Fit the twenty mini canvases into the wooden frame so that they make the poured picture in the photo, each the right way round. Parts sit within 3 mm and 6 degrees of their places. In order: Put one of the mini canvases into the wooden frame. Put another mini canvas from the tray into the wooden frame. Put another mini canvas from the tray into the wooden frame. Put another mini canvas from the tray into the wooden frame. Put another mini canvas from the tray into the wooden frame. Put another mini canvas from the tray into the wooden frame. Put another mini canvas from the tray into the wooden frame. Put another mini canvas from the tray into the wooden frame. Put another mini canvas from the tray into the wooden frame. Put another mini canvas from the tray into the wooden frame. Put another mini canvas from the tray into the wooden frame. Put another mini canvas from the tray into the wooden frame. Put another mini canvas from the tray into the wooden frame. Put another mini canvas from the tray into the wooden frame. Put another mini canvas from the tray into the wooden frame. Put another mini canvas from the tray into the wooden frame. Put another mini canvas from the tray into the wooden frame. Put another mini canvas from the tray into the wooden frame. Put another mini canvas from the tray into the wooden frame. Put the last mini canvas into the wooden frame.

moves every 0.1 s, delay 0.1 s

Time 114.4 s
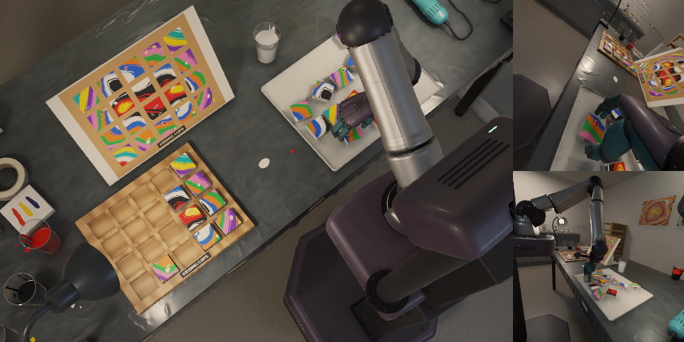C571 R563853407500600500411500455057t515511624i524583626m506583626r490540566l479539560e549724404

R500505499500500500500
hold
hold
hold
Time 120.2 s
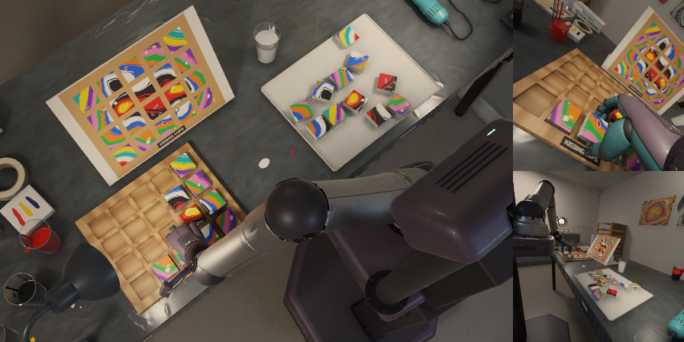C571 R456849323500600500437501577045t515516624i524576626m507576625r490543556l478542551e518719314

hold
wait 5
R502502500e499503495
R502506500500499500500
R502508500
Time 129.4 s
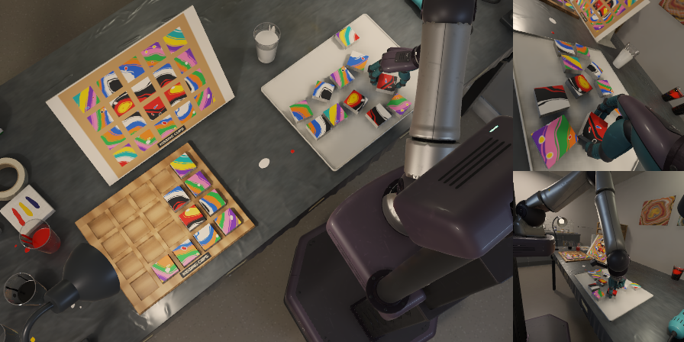C571 R589854445500600500403500524048t515515625i524578626m507578626r490540566l479539559e589725413

Rt500504500i500495500m500494500
Rt500499500i500495500m500499500
Rt500505499i500498499m500498499
Rt501511498i499497499m499496498r500500497l500501498
R500498499t501517497i499495499m499494498l501500497
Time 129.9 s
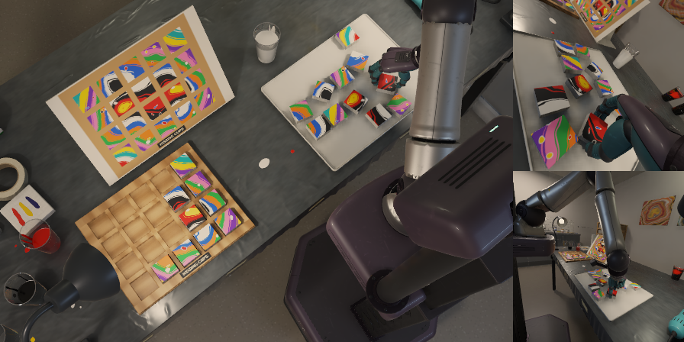C571 R589854445500600500403500524046t515516624i524577625m506577625r490540565l479539558e589725413

R500493499t501515498r500500497
R499485499t501515498i500492499m500492498r500500497l501501498
R498476497500501500500r500500497l501501498
R493471494500503500500l500500498
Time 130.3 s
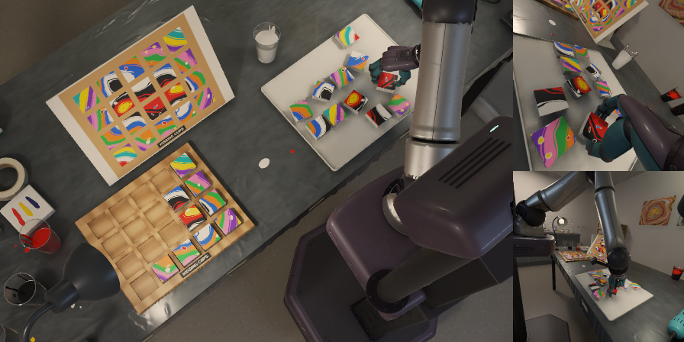C571 R589849445500600500403500525045t515516624i524576625m506576625r490540561l479540555e588722411

R482473485500504500500i499492499r500500497l500500498
R468479476500505500500e487471478
R455487466500506500500r500501497l500501498
R447491460500506500500
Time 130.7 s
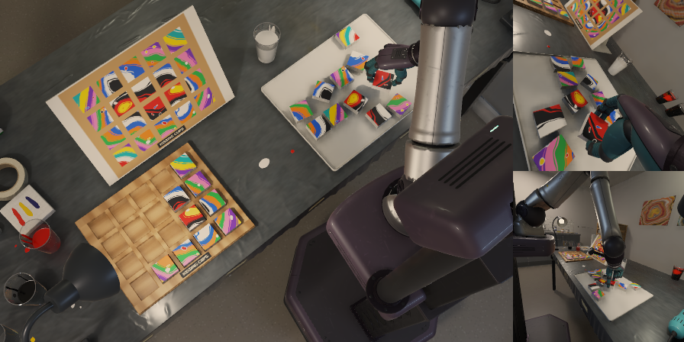C571 R578843437500600500405500531045t515516624i524576625m506576625r490540558l479540553e584712404

R444495457500506500500
R443497457500506500500r499501499l500501499
R443499457500507500500
R443499456500507500500
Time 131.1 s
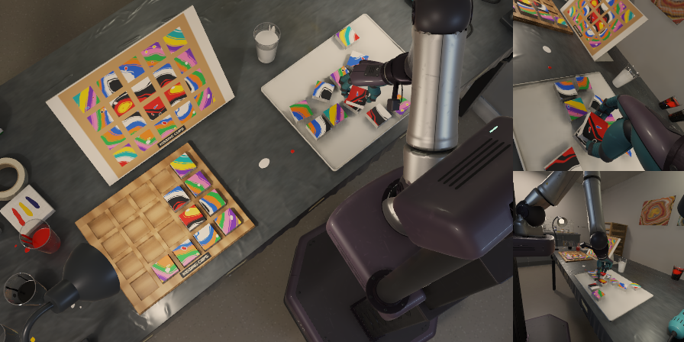C571 R562842425500600500407500537045t515516624i524576625m506576625r490541557l478541552e577706398

R443499455500506500500t500515498r500501499l500501499
R443499455500506500500
R443499456500506500500
R443499456500507501500
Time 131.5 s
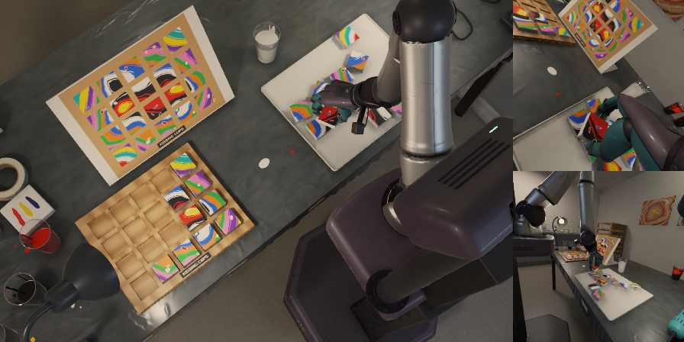C571 R542842410500600500410500544045t514516624i524576625m506576625r490542556l478542551e567703392

R444500456500507500500
R444500456500507500500
R444500456500506500500
R443499457500506500500
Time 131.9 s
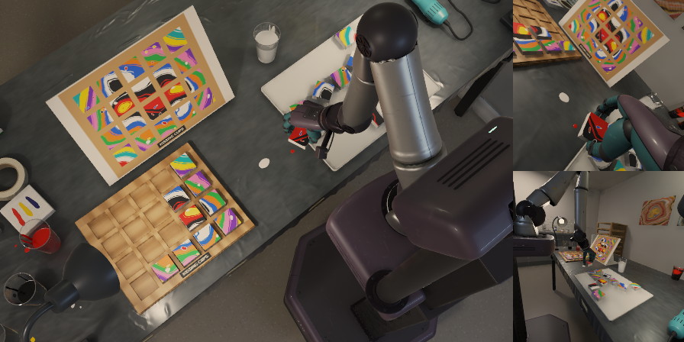C571 R521842393501600500414501551045t514516624i524576625m506576625r490542556l478542551e550702382

R444499457500507500500
R443499457500507501500
R443499457500507501500e460502439
R444499457500507500500e465503436
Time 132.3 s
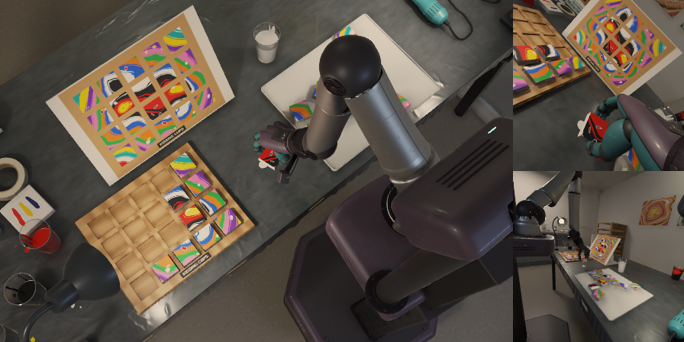C571 R505842381500600500418501557045t514516624i524576625m506576625r490542556l478542551e535702365

R443499457501507500500e470504433
R443499456501506500500e476507432
R443499456500506501500e480510429
R444499456500506501500e484513425
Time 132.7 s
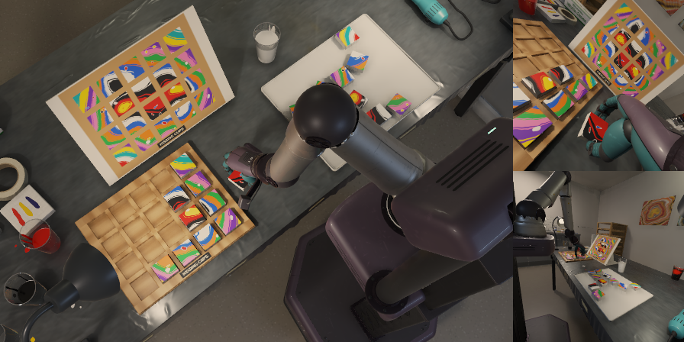C571 R483842365501600500423500563045t514516624i524576625m506576625r490542556l478542551e527704342

R448499459500506501500e488517422
R452500462500506500500e492523417
R458500467500505500500e497528418
R464499471500504501500e499524439
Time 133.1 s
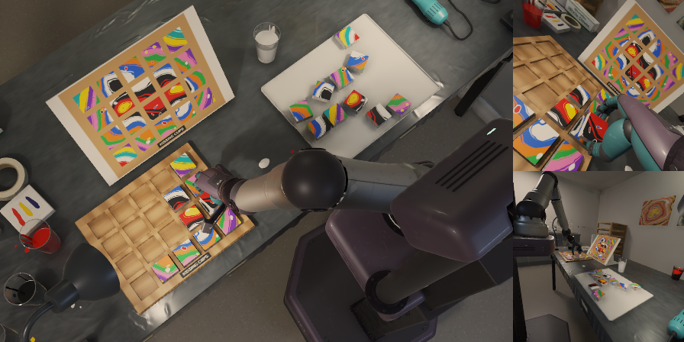C571 R468842353501600500427501568045t514516624i524576625m506576625r490542556l478542551e523711316

R469499475500503502500e498514473
R474499479500503501500e494505503
R475501481500504500500
R472502479500505500500t502515498m500493499r500501499
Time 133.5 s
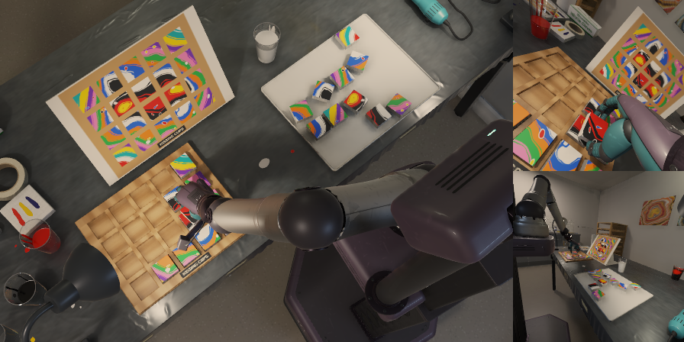C571 R459842346500600500429500570045t514516624i524576625m506576625r490542556l478542551e522714311

R470504476500506500500
R470505477499506500500
R475506480499506500500
R482507485499505500500
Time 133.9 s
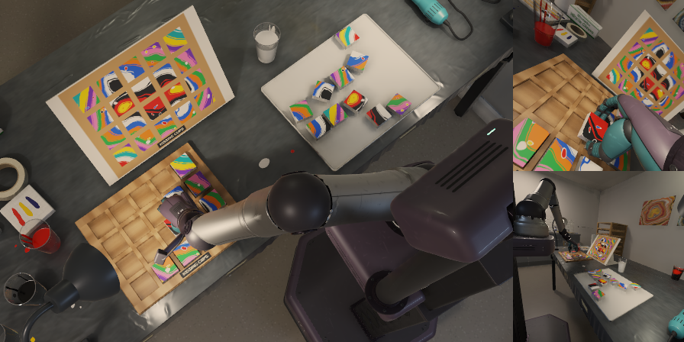C571 R449844338500600500434500575045t515516624i524576625m507576625r490543555l478542551e517718317

R488508490500504500500
R494509494e493512495
R498508498
R500507499
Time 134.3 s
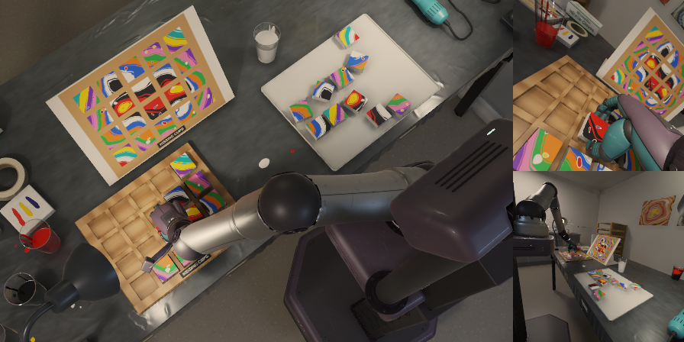C571 R446847336501600500437500577045t515516624i524576625m507576625r490543555l478542551e515722317

hold
R501502500
hold
hold
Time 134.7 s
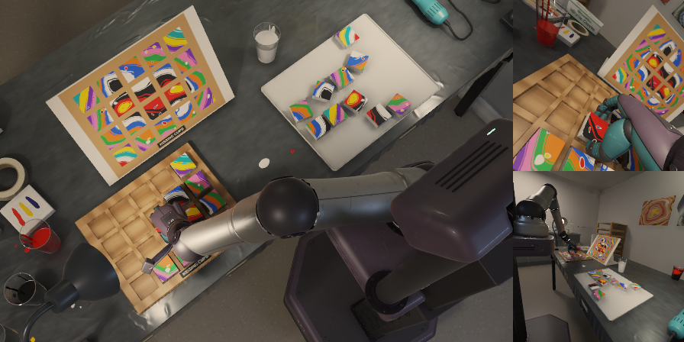C571 R446848335501600500437500577045t515516624i524576625m507576625r490543555l478542551e514723316

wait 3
R502499501
hold
R502499501
hold
hold
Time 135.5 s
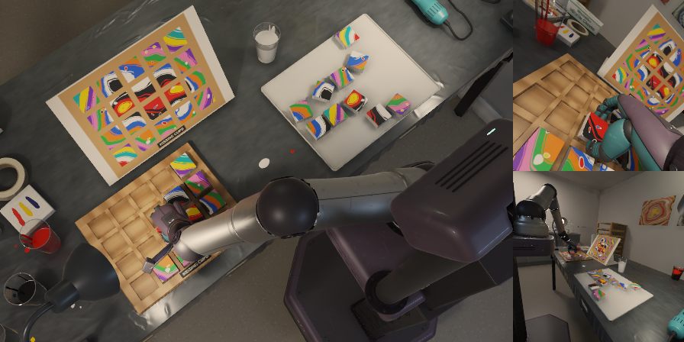C571 R446848336501600500437500577045t515516624i524576625m507576625r490543555l478542551e514723316

R501502500
R502506500
R502509500
R502509500
R501507500
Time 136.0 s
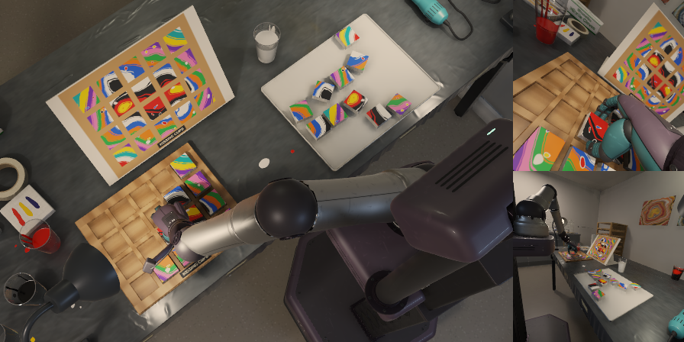C571 R446851336501600500437500577045t515516624i524576625m507576625r490543555l478542551e514724315

hold
R501502500
hold
hold
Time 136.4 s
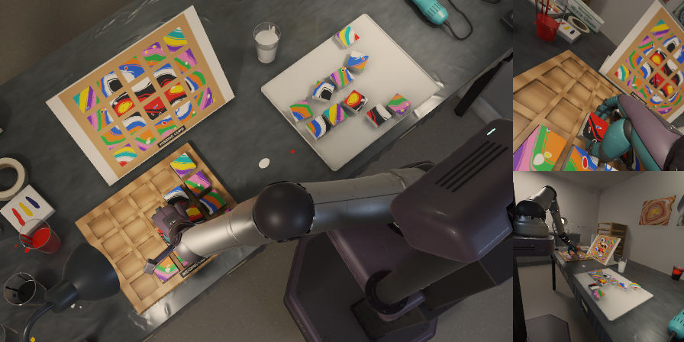C571 R446852336501600500437500577045t515516624i524576625m507576625r490543555l478542551e513725315

hold
Rt498495500i500506500m500505500
Rt498492499
Rt498490499i500507500m501505500
Ri500507500m501505500
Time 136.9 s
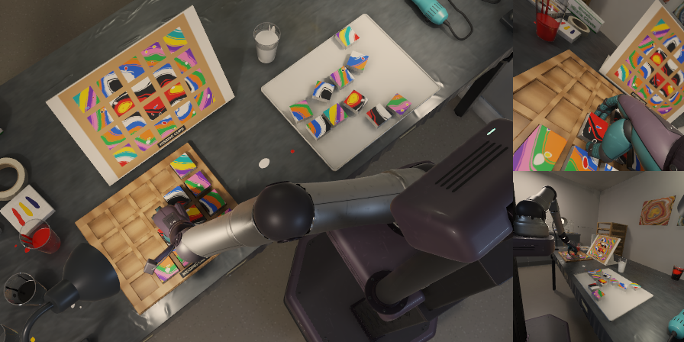C571 R446852336500600500437500577053t514513624i524581625m507580625r490543555l478542551e513725315

Rt499492500i500504500m501505500
Rm500504500
Rt499494500
R502500498t499496500
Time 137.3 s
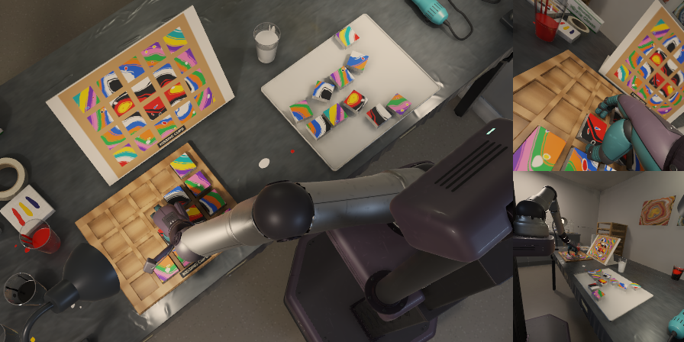C571 R446852336500600500437500578060t514511624i524586625m507586625r490543555l478542551e513725315

Rt499499500
Rt500501500
Rt501502500
Rt501502500
Rt502502500
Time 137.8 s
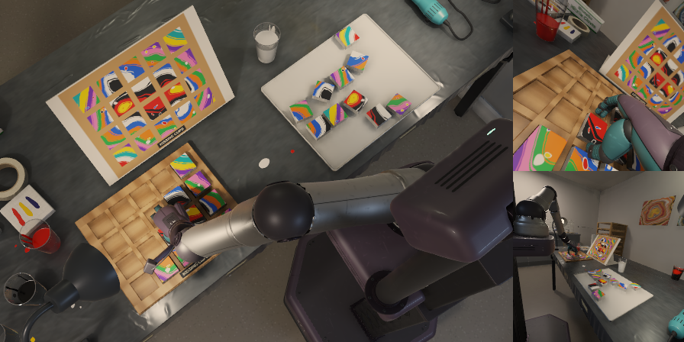C571 R446852336501600500437500577057t514514624i524586625m507586625r490543555l478542551e513725315

Rt502501500
R501498500t502500500
R501495500t499498500
R500492501t498498500
R500489502m499500500
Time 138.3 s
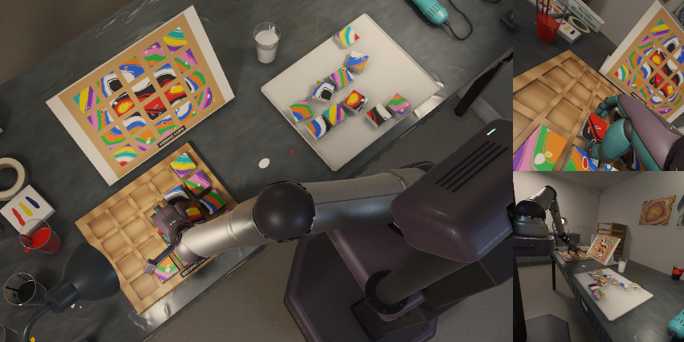C571 R446851336501600500437500577058t515513624i524586625m507586625r490543555l478542551e513725315

R499486503t499500500i499500500
R498481504t499501500i498500500m498500500
R500480508m498500500
R506480513t500502501m498500500e509485506
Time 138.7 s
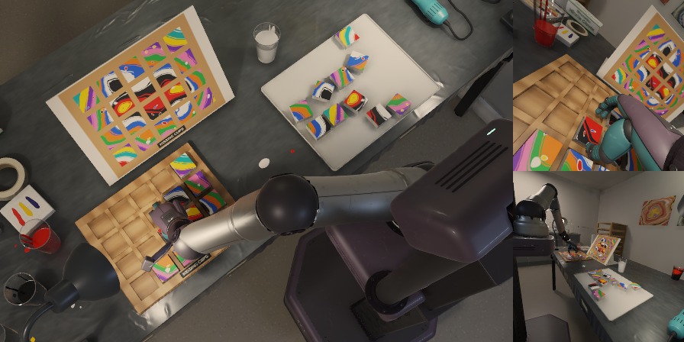C571 R445845338500600500437500577057t514513624i522586625m505586625r490543555l478542551e515721318

R516485521i499500500
R525489529
R534494540
R540496548e510489496
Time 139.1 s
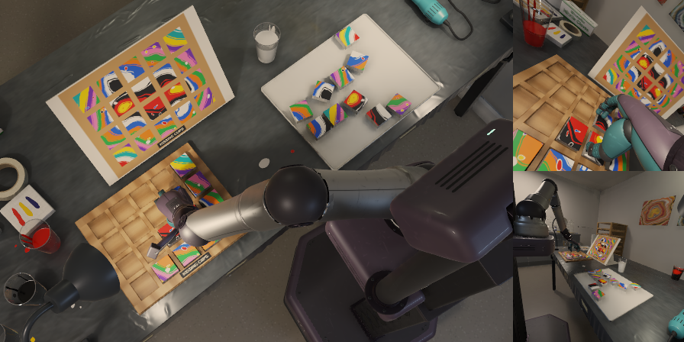C571 R452842346500600500437500577056t514515625i521586625m504586625r490543555l478542551e519716319

R540498547
R533498538
R526499529
R521499524
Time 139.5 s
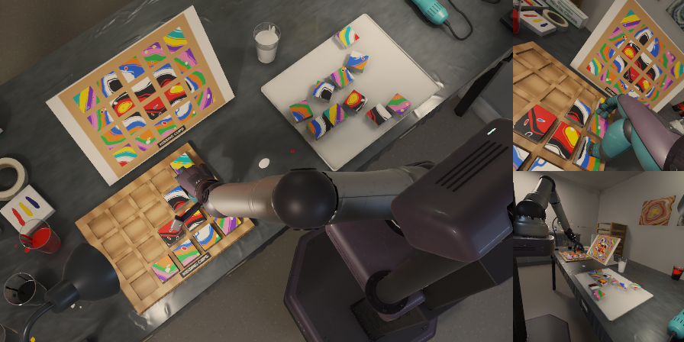C571 R463842360500600500437500577056t514515625i521586625m504586625r490543555l478542551e521714316

R521500523e499506489
R524500526e499493522
R530500534e501480560
R537499542e506476581
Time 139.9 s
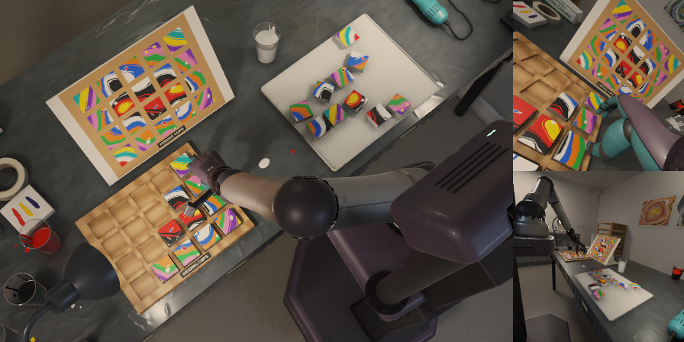C571 R470842369501600500437501578056t514515625i521586625m504586625r490543555l478542551e521713320

R543499548e512479585
R548499549e518483581
R552499548e523487576
R556499546
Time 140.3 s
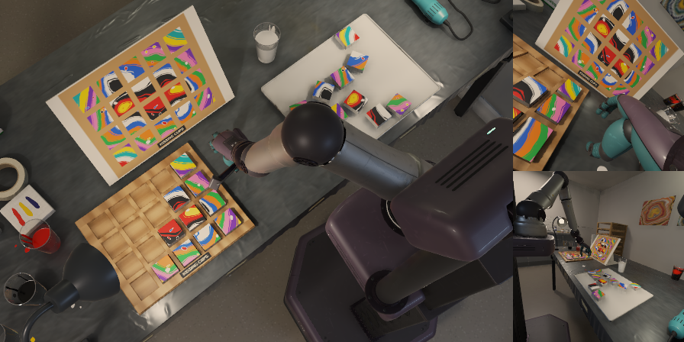C571 R485842385501600500437500578056t514515625i521586625m504586625r490543555l478542551e525706348

R559499543
R561499540
R564499537
R566499534
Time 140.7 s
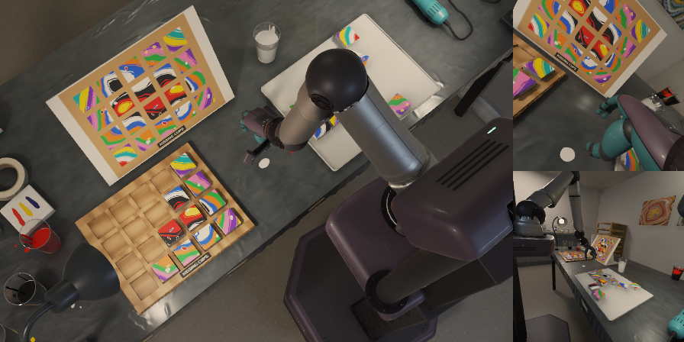C571 R507842401501600500437500577056t514515625i521586625m504586625r490543555l478542551e536704369

R568499530
R569499526e551497544
R570500522e554498539
R572500520
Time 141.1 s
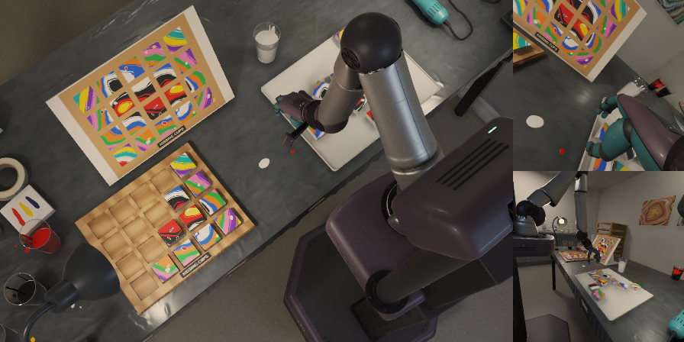C571 R527842410500600500437500577056t514515625i521586625m504586625r490543555l478542551e552702384

R573500517
R574500514
R573500512
R573501511
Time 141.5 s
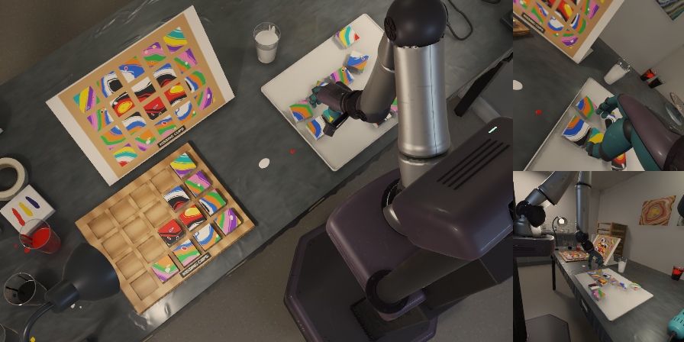C571 R550842415500600500437500577056t514515625i521586625m504586625r490543555l478542551e571702393

R568502511
R563503510
R554504508
R547505507
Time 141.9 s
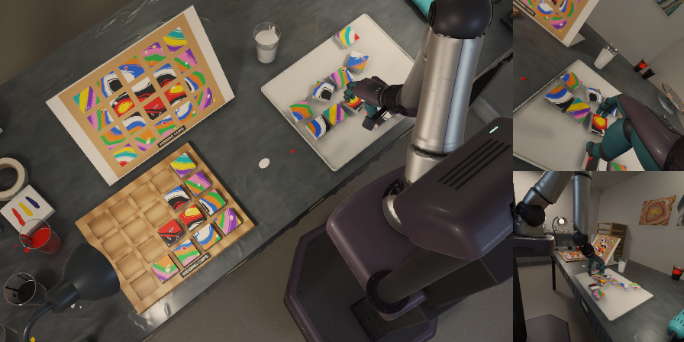C571 R572843419500600500437500577056t514515625i521586625m504586625r490543555l478542551e589703396

R537506506
R530507504
R520508502
R512507501500501500500
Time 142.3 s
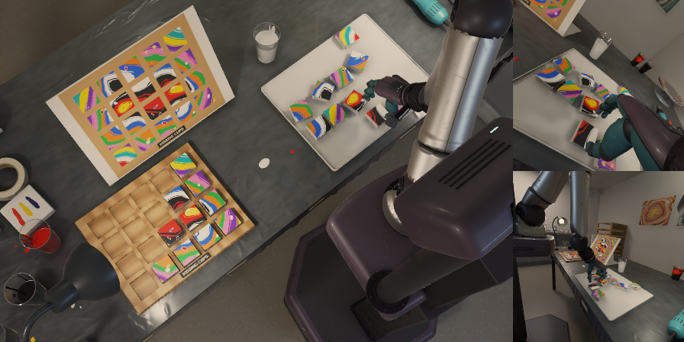C571 R583845421500600500437500577056t514515625i521586625m504586625r490543555l478542551e597706397

hold
R502502500
hold
hold
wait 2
